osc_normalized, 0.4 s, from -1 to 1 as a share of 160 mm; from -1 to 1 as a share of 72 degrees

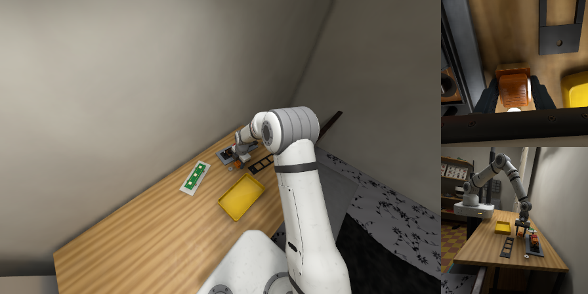R 397 467 906, 0 -1 -100, -21 -98 1, 45. Base. Head 45 50. Camera -22 205 1633, 46 45 -77, 71 -71 0

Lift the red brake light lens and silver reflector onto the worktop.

[0.002, 0.000, -0.003, 0.000, 0.000, -0.003, -0.08, 0.000, 0.000, 0.000, 0.000, 0.000]
